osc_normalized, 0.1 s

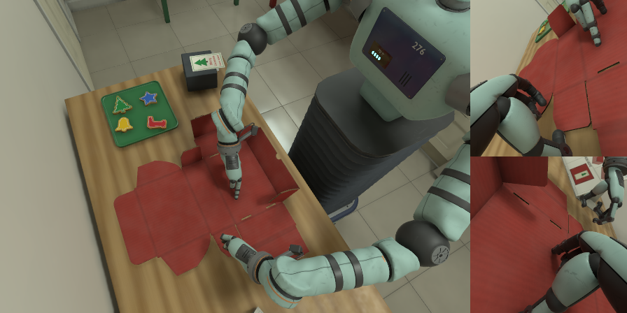R 504 4 10, 0 -1 -100, 33 94 -1, 62, tips 13 -11 102, 13 91 103, 5 36 62. L 592 190 34, 7 -14 -99, -46 87 -15, 26, tips 14 -13 90, 13 -66 91, 5 -36 62. Base. Camera 680 285 759, -25 -41 -87, -89 44 5

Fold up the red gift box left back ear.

[0.000, 0.000, 0.000, 0.000, 0.000, 0.000, -0.18, 0.000, 0.000, 0.000, 0.000, 0.000, 0.000, 0.000, 0.000, 0.000, -0.003, -0.009, -0.055, 0.000, 0.000, 0.000, 0.35, 0.000, 0.000, 0.000, 0.000, 0.000, 0.000, 0.000, 0.000, 0.000, 0.000, 0.000, 0.000]
